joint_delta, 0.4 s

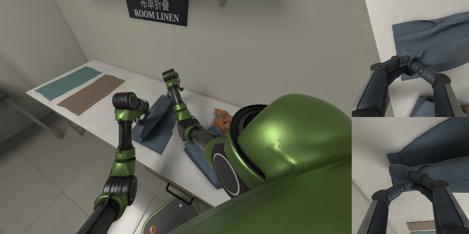R joints 17 41 74 -23 -80 -133, 726 -442 916, 16 8 -98, -45 89 0, 0, tips 0 -3 140, 12 6 144, -12 9 144. L joints -35 36 94 17 -95 144, 574 -143 978, 15 8 -99, 26 -96 -3, 0, tips 0 7 141, 12 -9 144, -12 -9 144. Torso joints 545. Base. Head -35 50. Camera 98 -46 1547, 52 -37 -77, -57 -82 0

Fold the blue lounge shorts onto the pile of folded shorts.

R503491510511510506500t500518490i500484492m500481491 L494492506491505492501t500480489i500519491m500518492 T502 B500500500
